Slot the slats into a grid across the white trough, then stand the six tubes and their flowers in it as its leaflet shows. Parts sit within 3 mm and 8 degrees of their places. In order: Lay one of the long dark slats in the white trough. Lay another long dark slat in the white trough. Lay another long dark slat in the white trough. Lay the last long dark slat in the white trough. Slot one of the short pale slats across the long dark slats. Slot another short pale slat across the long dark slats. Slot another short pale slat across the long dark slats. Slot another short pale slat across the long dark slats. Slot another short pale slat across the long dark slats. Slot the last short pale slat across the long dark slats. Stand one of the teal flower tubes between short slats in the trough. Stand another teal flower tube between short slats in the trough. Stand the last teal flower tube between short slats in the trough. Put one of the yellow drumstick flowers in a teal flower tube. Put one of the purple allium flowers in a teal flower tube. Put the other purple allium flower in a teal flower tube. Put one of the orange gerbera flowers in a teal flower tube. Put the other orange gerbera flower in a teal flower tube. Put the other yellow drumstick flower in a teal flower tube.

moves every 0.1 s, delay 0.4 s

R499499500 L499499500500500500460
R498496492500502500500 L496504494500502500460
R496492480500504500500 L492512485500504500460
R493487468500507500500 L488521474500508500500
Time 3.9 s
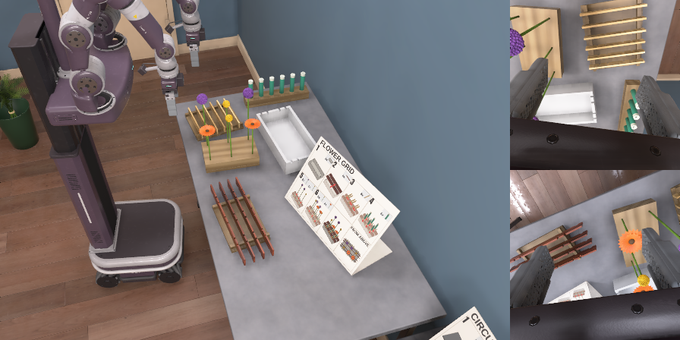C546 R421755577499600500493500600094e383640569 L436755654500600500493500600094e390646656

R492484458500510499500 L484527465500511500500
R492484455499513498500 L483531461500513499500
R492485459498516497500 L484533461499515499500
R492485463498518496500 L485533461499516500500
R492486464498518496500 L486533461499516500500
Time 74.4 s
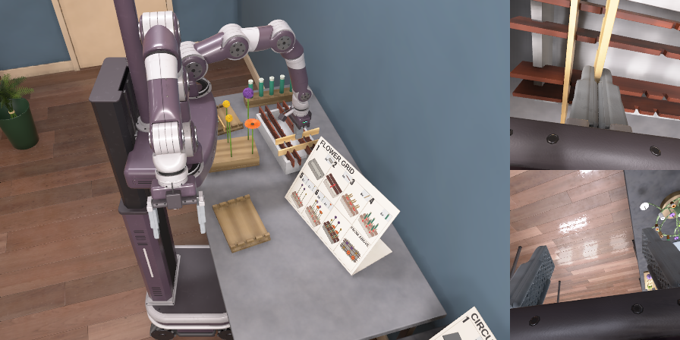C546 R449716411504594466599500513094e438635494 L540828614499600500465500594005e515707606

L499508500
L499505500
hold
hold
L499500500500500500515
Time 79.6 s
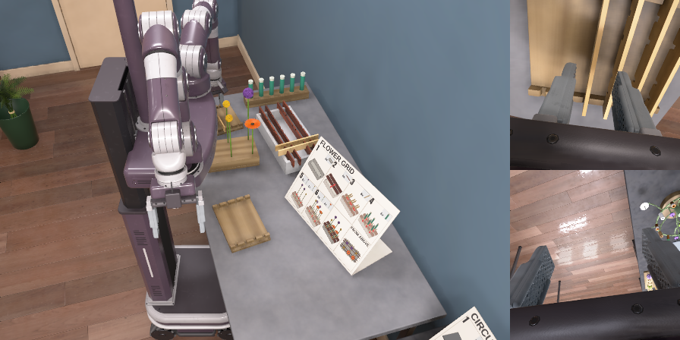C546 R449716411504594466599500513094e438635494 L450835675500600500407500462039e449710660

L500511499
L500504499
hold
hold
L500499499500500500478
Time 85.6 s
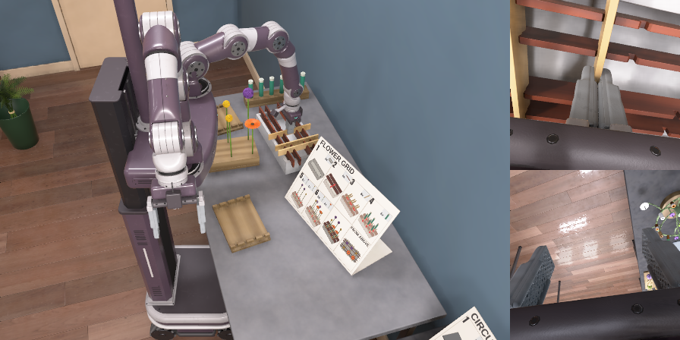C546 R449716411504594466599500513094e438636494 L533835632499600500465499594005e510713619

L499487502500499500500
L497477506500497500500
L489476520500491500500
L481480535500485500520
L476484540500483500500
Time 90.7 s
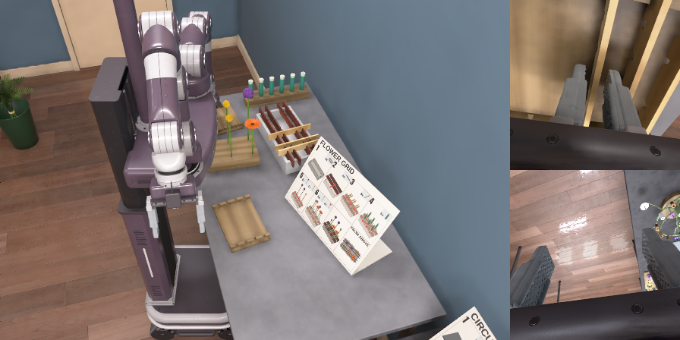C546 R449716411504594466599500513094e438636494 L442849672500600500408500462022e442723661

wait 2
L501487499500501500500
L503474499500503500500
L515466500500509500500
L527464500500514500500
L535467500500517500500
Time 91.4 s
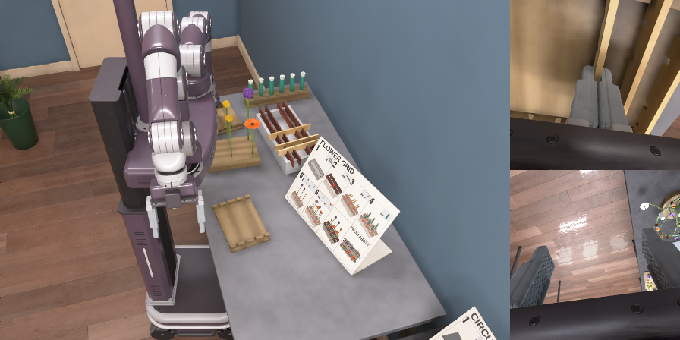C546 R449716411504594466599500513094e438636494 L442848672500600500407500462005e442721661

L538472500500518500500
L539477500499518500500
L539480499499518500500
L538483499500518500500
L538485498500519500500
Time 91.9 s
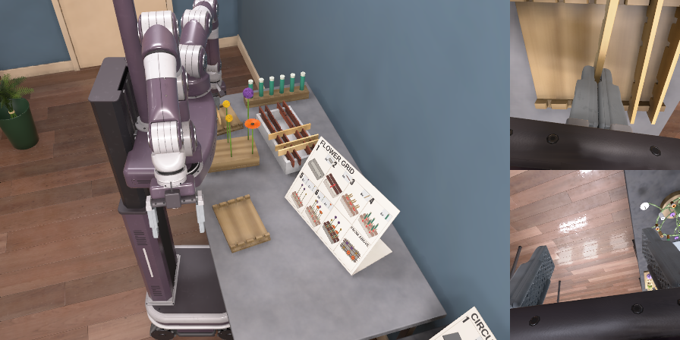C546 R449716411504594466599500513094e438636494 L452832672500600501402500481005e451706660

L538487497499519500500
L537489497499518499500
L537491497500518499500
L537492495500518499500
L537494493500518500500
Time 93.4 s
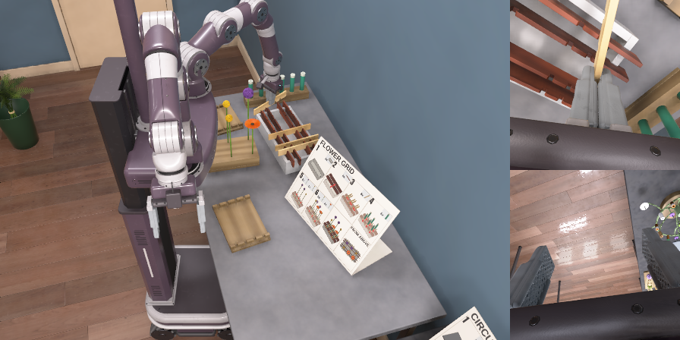C546 R449716411504594466599500513094e438636494 L514818661498600500434499575005e494698638

L514503476499509500500
L506502487500505499500
L501500496
hold
hold
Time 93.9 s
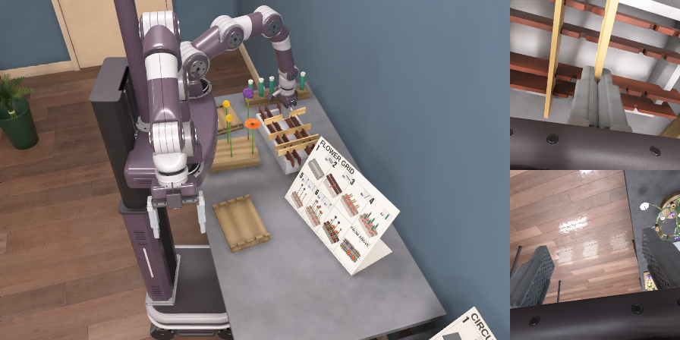C546 R449716411504594466599500513094e438636494 L528822642499600501461499592005e505702625

hold
hold
L499499500
L498499500
hold
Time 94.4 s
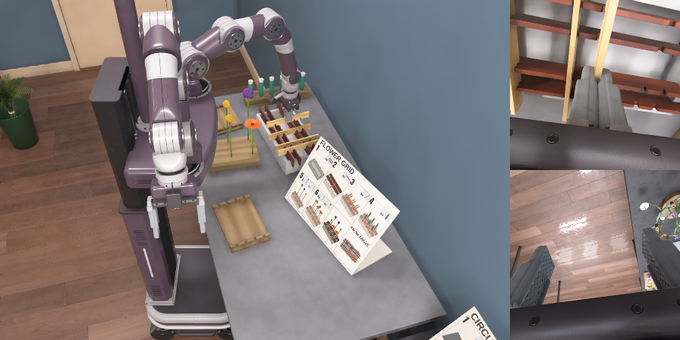C546 R449716411504594466599500513094e438636494 L530823639500600501465499594005e506702623

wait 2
L499507500
L498514500
L498515500
L499513500
L499511499
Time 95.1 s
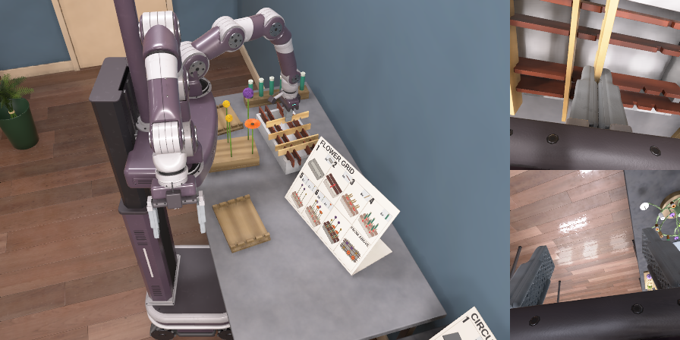C546 R449716411504594466599500513094e438636494 L530823639500600501465499594005e506702623

L500510499
L499510499
L499508500
L499505500
hold
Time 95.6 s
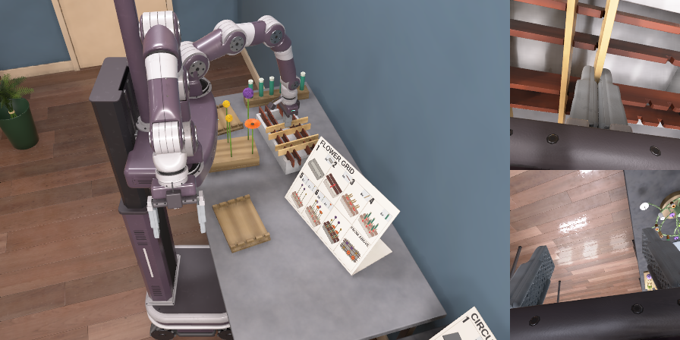C546 R449716411504594466599500513094e438636494 L530832639499600500465499594005e507710624

hold
hold
L499500500500500500515
hold
hold
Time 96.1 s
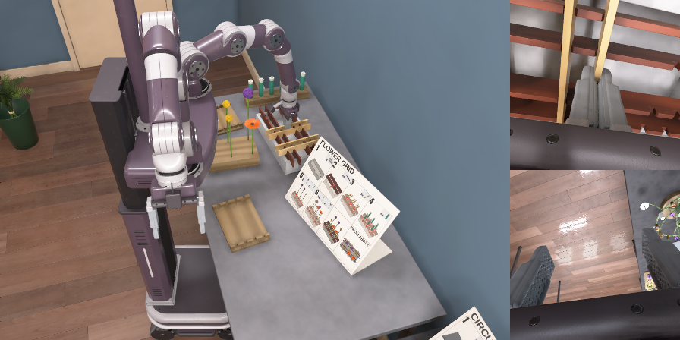C546 R449716411504594466599500513094e438636494 L530834639500600501465499594005e507713624

hold
L499497500
L498488501500499500500
L495479505500497500500
L484478518500491500500
L473481530500485500520
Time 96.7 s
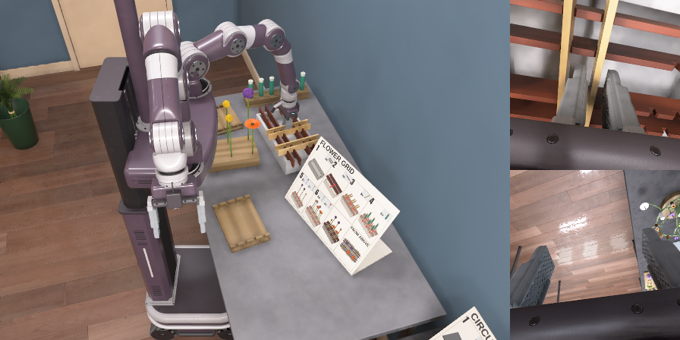C546 R449716411504594466599500513094e438636494 L530835639499600500465499594020e507714624

L467485533499483500500
L466488532500482500500
L467489529500482500500
L467490526500482501500
L466492523500482501500
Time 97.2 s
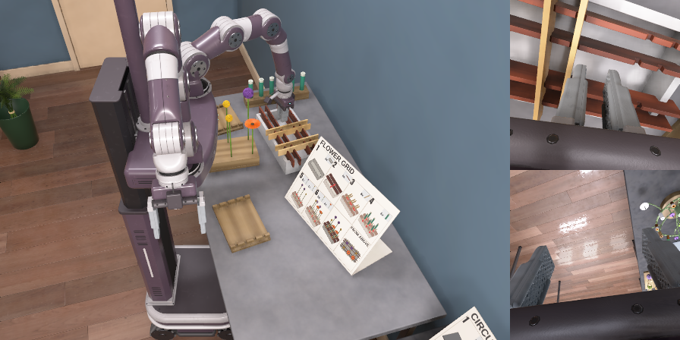C546 R449716411504594466599500513094e438636494 L523826647500600501453499588035e502705630

L466493521500482501500
L465493519500482501500
Re500501500 L465494517501482500500e477492517
L464496513501482500500
L463498510500482501500
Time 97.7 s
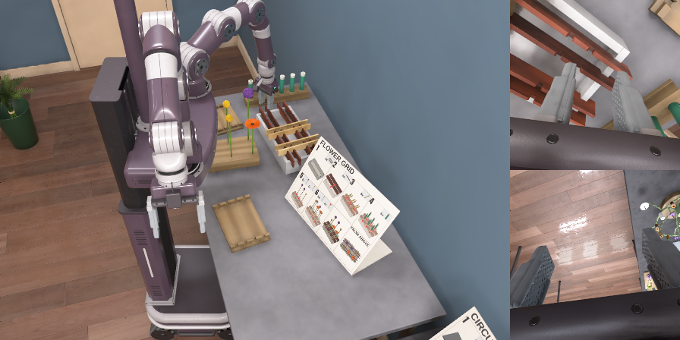C546 R449716411504594466599500513094e438636494 L503820664500600499424501564040e486698644

L462499506500482501500
L462501504500482501500
L461504501500482500500
L461507498500482500500
L461509496500482501500
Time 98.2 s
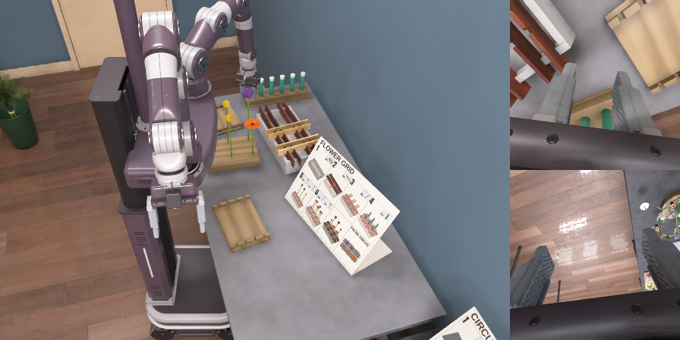C546 R449716411504594466599500513094e438636494 L485818672500600499407500538040e475695651

L461512496501482501500
L460514495501482501500
L459515495500482500500
L457516494500482500500
L457515493500483500500
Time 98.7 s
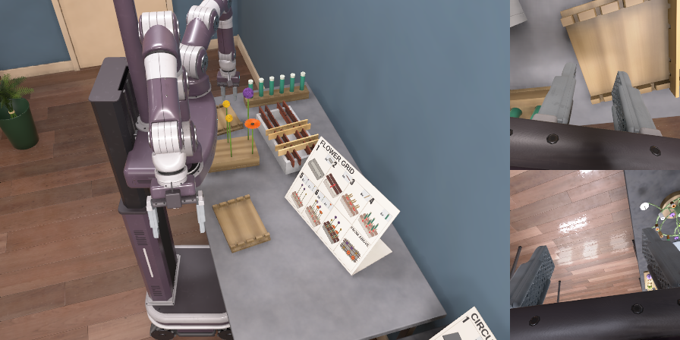C546 R449716411504594466599500513094e438636494 L464821673500600499400500503040e460697657

L464512492500487500500
L474508493501491500500
L487504495
hold
L501500499500500500500
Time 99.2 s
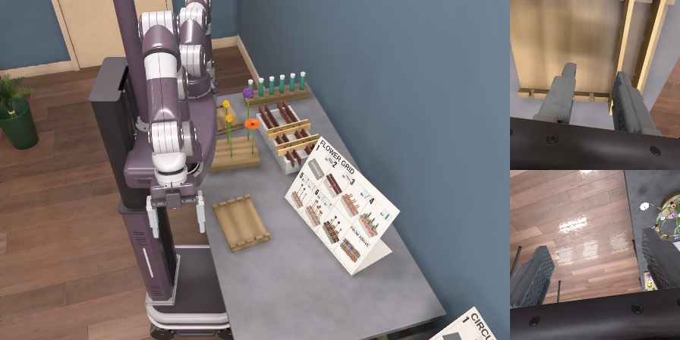C546 R449716411504594466599500513094e438636494 L440830670500600499405500469040e441704660

hold
L501501499500500500482
L501509499
L501518499
L501524499
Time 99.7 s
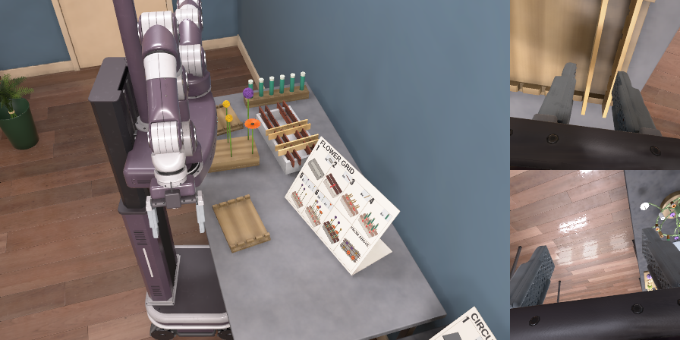C546 R449716411504594466599500513094e438636494 L433833668500600500408500462040e434706660

L501525499
L501522499
L501517499
L501511499
L501505499
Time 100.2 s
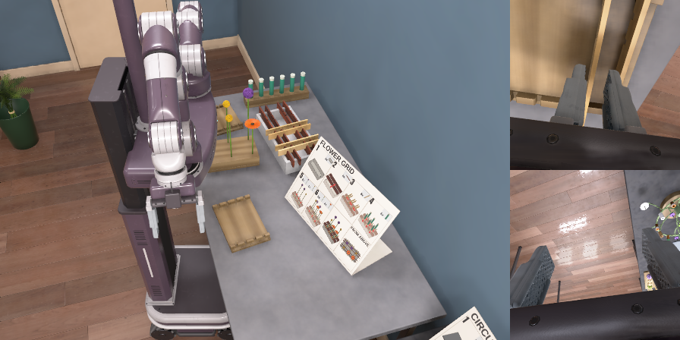C546 R449716411504594466599500513094e438636494 L433842668500600499408500462022e434717661

hold
hold
L500499499500500500478
hold
hold
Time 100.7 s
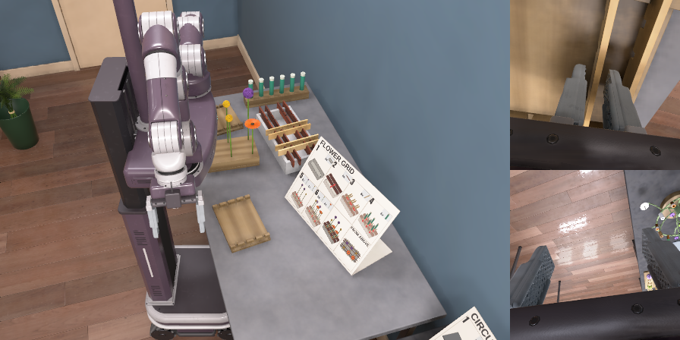C546 R449716411504594466599500513094e438636494 L433849668500600499408500462022e435723660

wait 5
L501499499
hold
L501499499
hold
hold
L502487499500501500500
L505475500500503500500
Re500500501 L517471501500509500500e515473496
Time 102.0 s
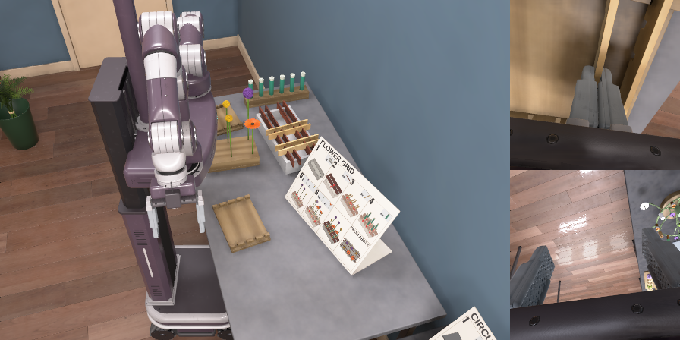C546 R449716411504594466599500513094e438636494 L433849668500600499408500462005e435723660

Re500500501 L530472501500515500500e527474494
L535475501500518500500
L536480501499518500500
L536483501499518500500
L535485500500518500500
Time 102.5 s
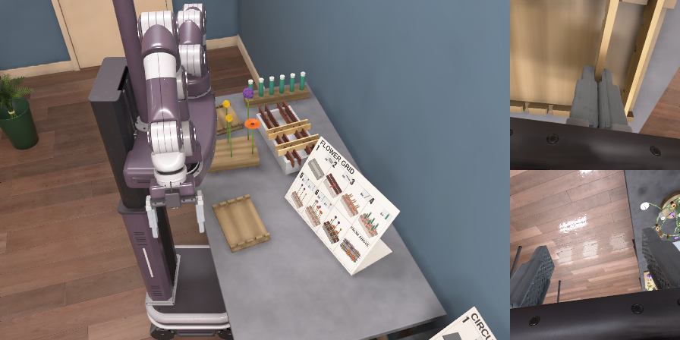C546 R448716411505594465599500513094e438636494 L441838669500600500403500474005e441711659

L534487500500518500500
L533488500500518500500
L533489499500518500500
L533490499500518499500
L533492499500518499500
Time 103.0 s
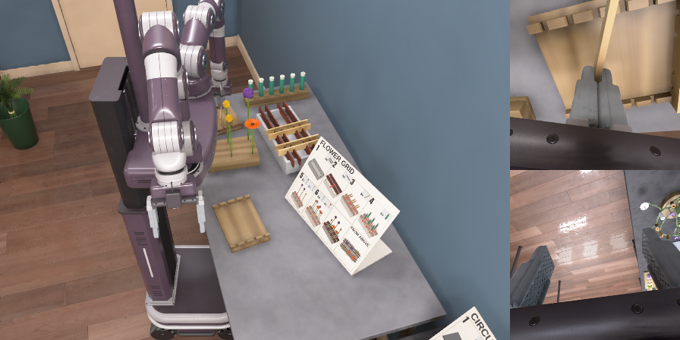C546 R449716411504594466599500513094e438636494 L460829670499600500400499508005e458703656

L533493499500518500500
L532493498500518500500
L533493497500518499500
L533494496499518499500
L533496495500518500500
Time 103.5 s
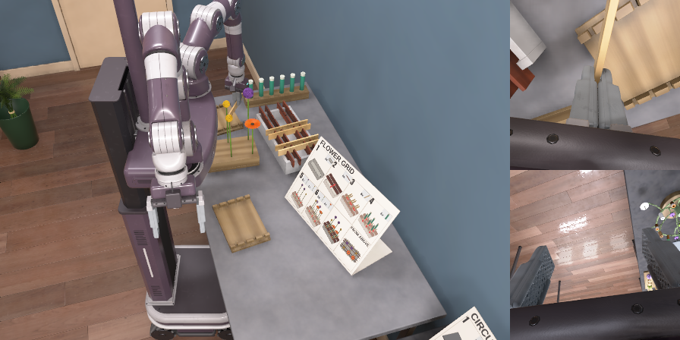C546 R449716411504594466599500513094e438636494 L476824669499600500408499539005e469700653

L534497494500518500500
L535497493500518499500
L535498490500518499500
L536499487500517500500
L536501485500517500500
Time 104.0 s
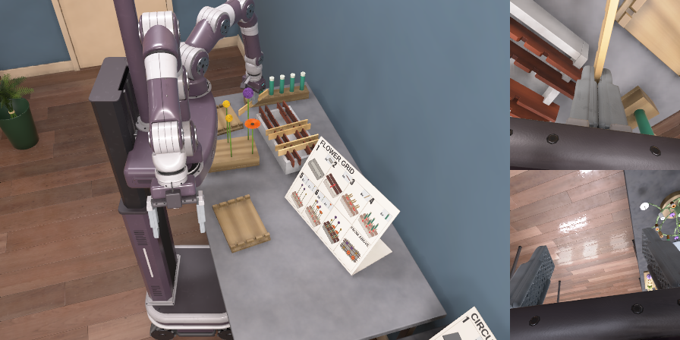C546 R449716411504594466599500513094e438636494 L495822667499600500427499568005e481699647

L535503483500517499500
L531503484500513499500
L523503488500509499500
L511502493500505499500
L502500497
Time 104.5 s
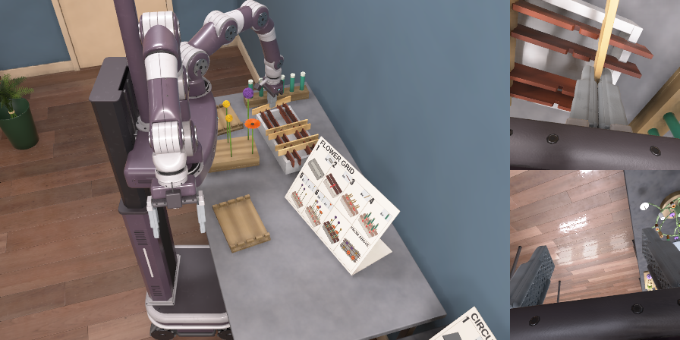C546 R449716411504594466599500513094e438636494 L515822661499600500454499589005e493702639

hold
hold
hold
hold
L499499500
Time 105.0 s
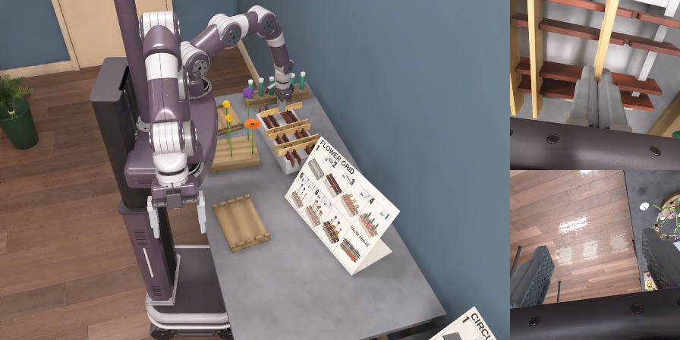C546 R449716411504594466599500513094e438636494 L524823656500600500465500594005e499705634

hold
L499499500
L499499500
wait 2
L498506499
L497513500
L498515500
L499513499
L499511499
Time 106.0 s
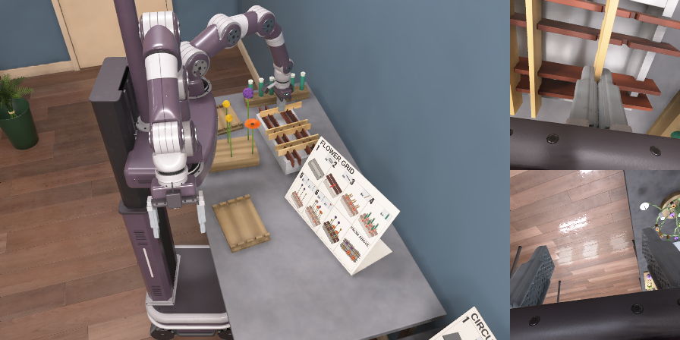C546 R449716411504594466599500513094e438636494 L523824657500600500465500594005e499706634

L499510499
L499509499
L499508499
L499505500
L499501500
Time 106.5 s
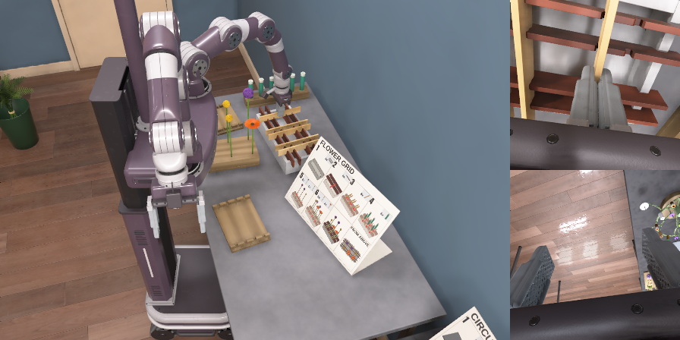C546 R449716411504594466599500513094e438636494 L523832657499600500465500594005e499714634

hold
hold
L499500500500500500515
hold
hold
hold
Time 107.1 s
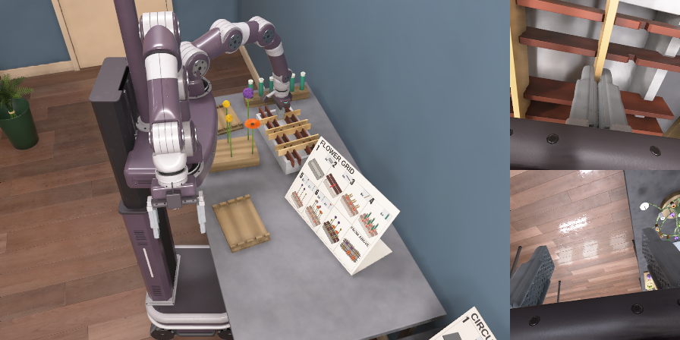C546 R449716411504594466599500513094e438636494 L523834657499600500465500594005e499716634

L499493499
L498481500500499500500
L489474505500494500500
L474474512500488500500
L464477516500484500520
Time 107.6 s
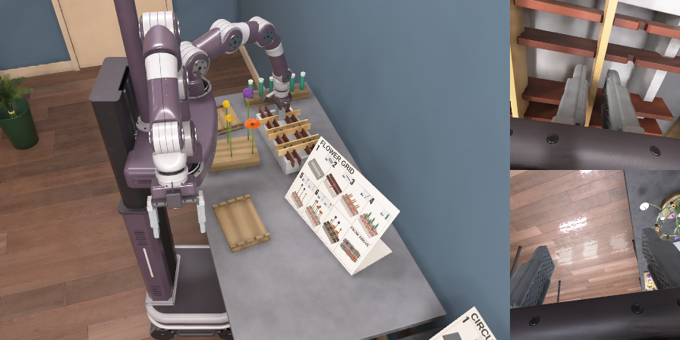C546 R449716411504594466599500513094e438636494 L523835657499600500465500594020e499716634

L461482517500482500500
L460486514499481501500
L462489512499482501500
L463493510500482501500
L463495508500482501500
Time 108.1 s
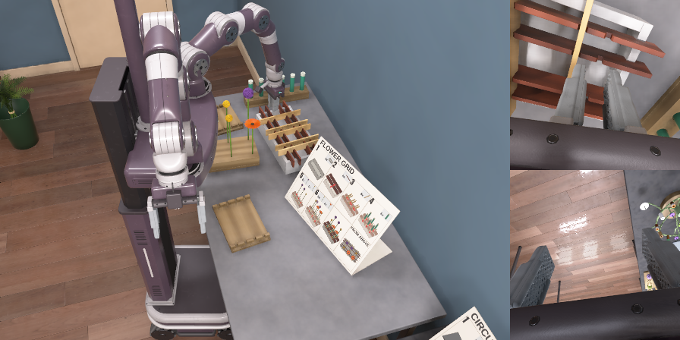C546 R449716411504594466599500513094e438636494 L513823662500600500450500587038e493703639

L463497506500482501500
L463500503500481500500
L464502502500481500500
L464505499500482501500
L464506498500482501500
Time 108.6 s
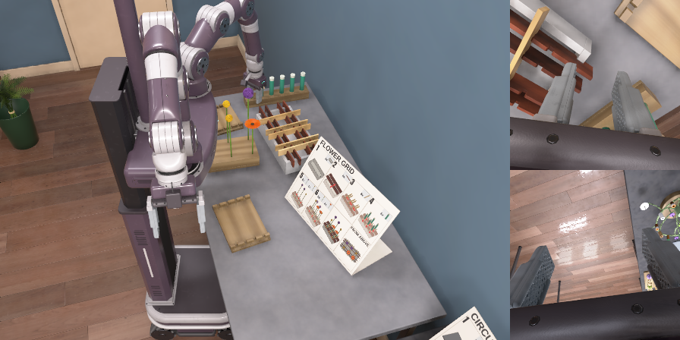C546 R449716411504594466599500513094e438636494 L492818669500600500424500565040e480696647

L465507497500482501500
L465507496501482500500
L465507495501483500500
L464507495500483501500
L464508496500482501500
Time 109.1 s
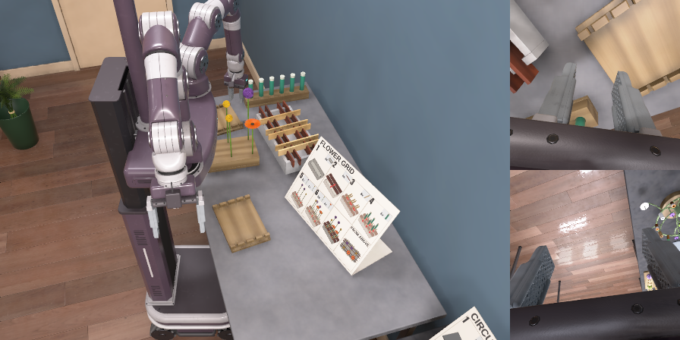C546 R449716411504594466599500513094e438636494 L470821669500600499405500531040e464697653

L463509496500482500500
L461509496500482500500
L459509496500482500500
Re500500499 L458510495501483500500e463512492
Re500499500 L462511494501485500500e467512488
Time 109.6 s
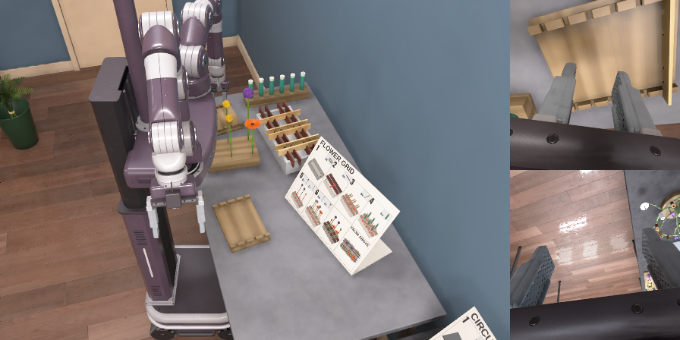C546 R449716411504594466599500513094e438636494 L452825668500600500400500500040e451699656

L470509494500488500500
L481505496500493500500
L493502498
hold
hold
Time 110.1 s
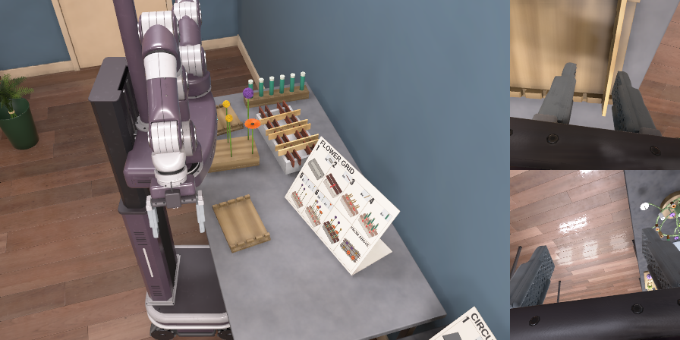C546 R448716411504594466599500513094e438636494 L428832666500600500406500466040e429706654

hold
hold
hold
hold
hold
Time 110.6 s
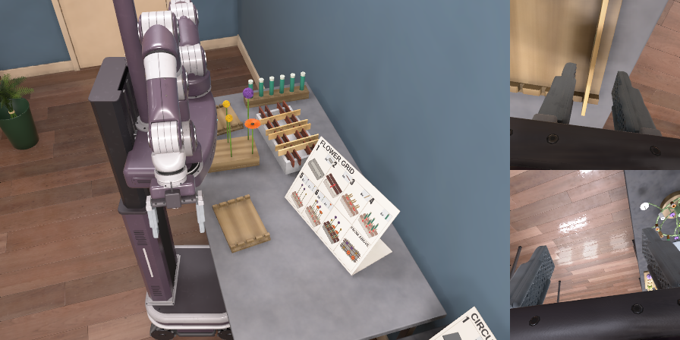C546 R449716411504594466599500513094e438636494 L425833665500600500407500462040e427707654

L502509499500500500482
Re501500500 L502520499e502521497
L501524500
L501524500
L501522499
L500518499
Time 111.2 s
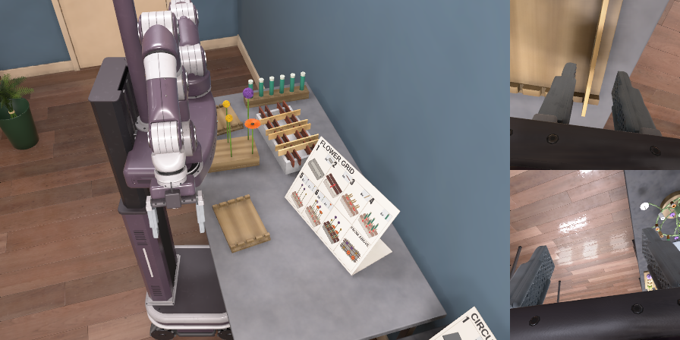C546 R449716411504594466599500513094e438636494 L425834665500600499407500462032e427709654

L500511500
L501504500
L501501499
hold
hold
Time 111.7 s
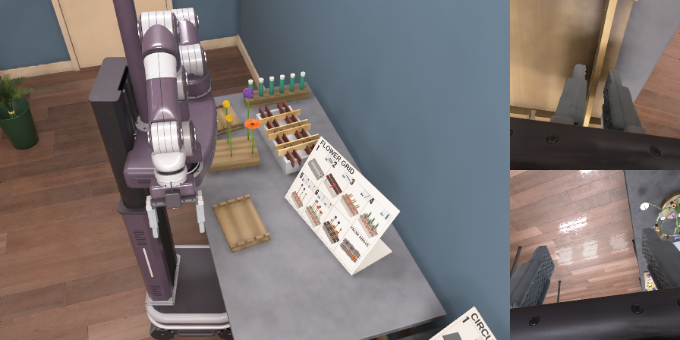C546 R449716411504594466599500513094e438636494 L425848665500600499407500462022e428723653

L500499500500500500478
hold
hold
L501499499
hold
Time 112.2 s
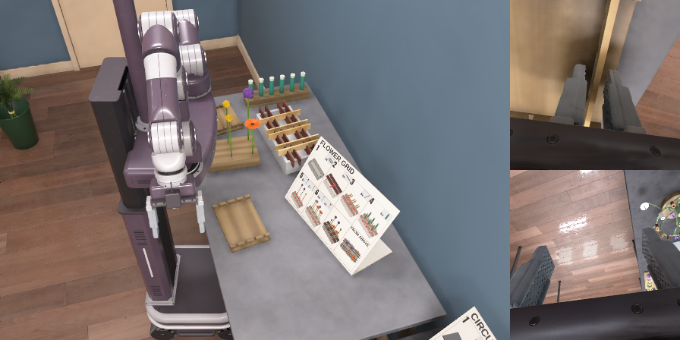C546 R449716411504594466599500513094e438636494 L425849665500600499407500462022e428723653

hold
L502487499501501500500
L506476500501503500500
L519473501500509500500
L533474501499515500500
L539477501499517500500
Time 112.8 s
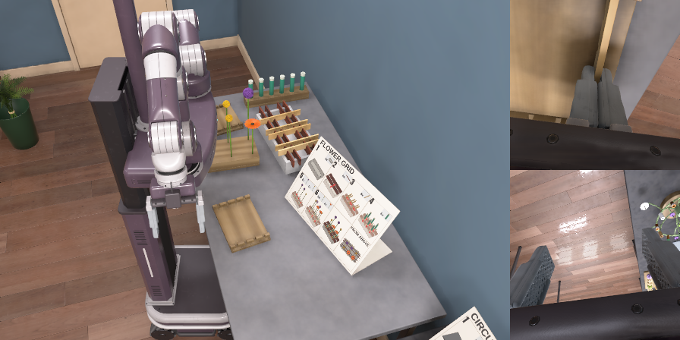C546 R449716411504594466599500513094e438636494 L425848665500600500407500462005e428723653

L539480502499518500500
L537482502499518500500
L535484502500518500500
L534485501500518500500
L534486500500519500500
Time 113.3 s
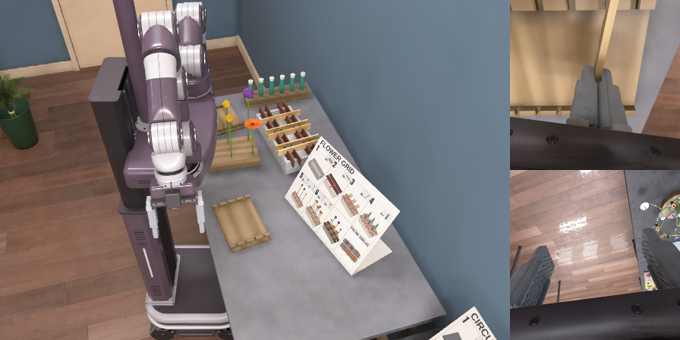C546 R449716411504594466599500513094e438636494 L442834666500600500401500488005e442708654

L534488500500519500500
L534489500499518500500
L534490500499518500500
L534491500500518499500
L534492499500518499500
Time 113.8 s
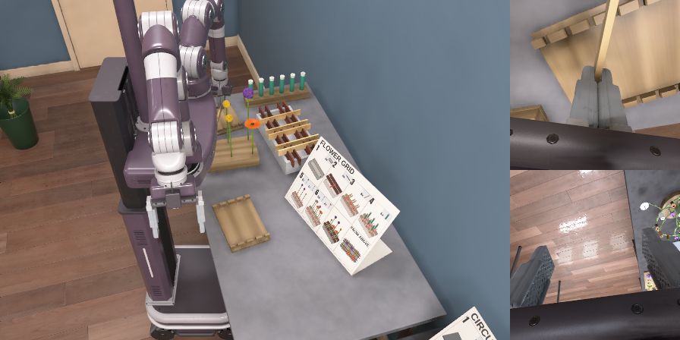C546 R449716411504594466599500513094e438636494 L460826667499600500403499523005e457701651

L534493499500518499500
L534495498500518500500
L535497497500518500500
L536498498500518499500
L536500497500518499500
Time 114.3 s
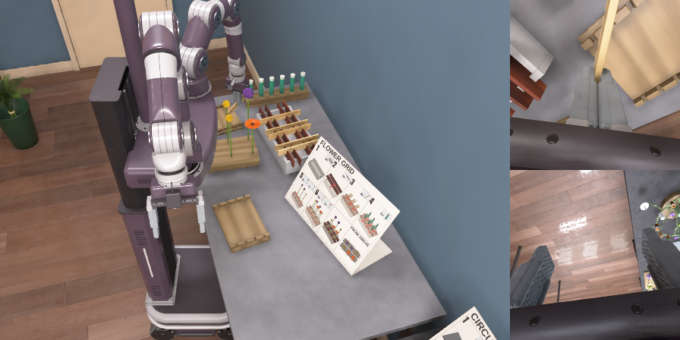C546 R449716411504594466599500513094e438636494 L479822667499600500416499554005e471698647

L538501497500517500500
L539502497500517500500
L541502497500518499500
L541503498500517499500
L535503498500513499500
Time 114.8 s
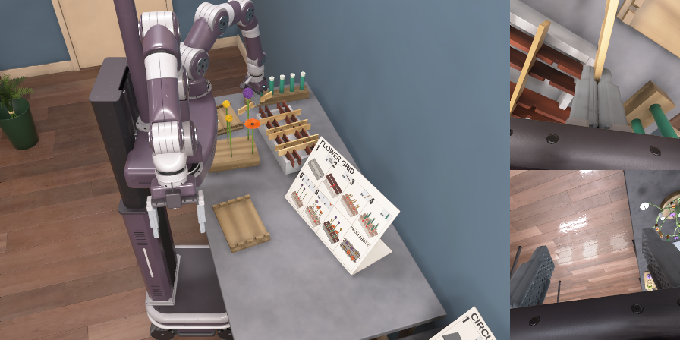C546 R449716411504594466599500513094e438636494 L500821665498600500439499579005e483701641

L526502499500509499500
L514500499500505499500
hold
L499499500
hold
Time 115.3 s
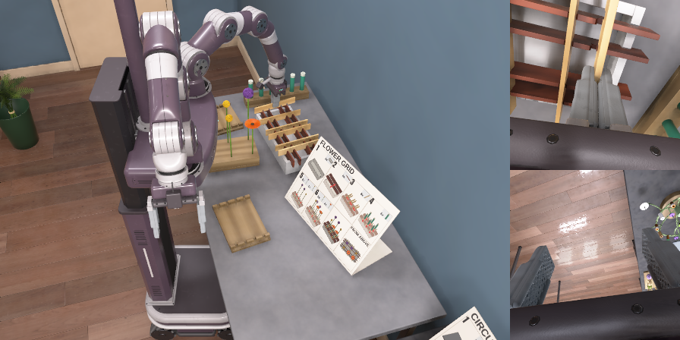C546 R449716411504594466599500513094e438636494 L520823664499600500463500593005e493708636

hold
hold
L499499500
L498499500
hold
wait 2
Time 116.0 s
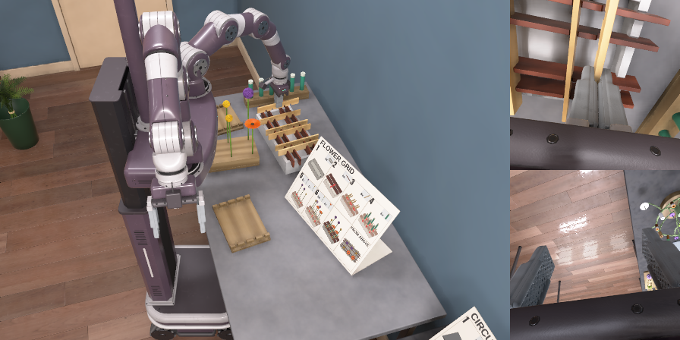C546 R449716411504594466599500513094e438636494 L521823664499600500465500594005e494709636

L499506498
L499513498
L499515499
L499513499
L499511500
L499509500
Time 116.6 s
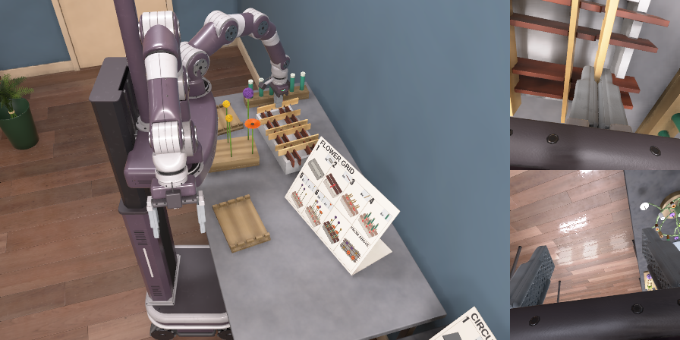C546 R449716411504594466599500513094e438636494 L520825664499600500465500594005e494710636

L500509499
L500509499
hold
hold
hold
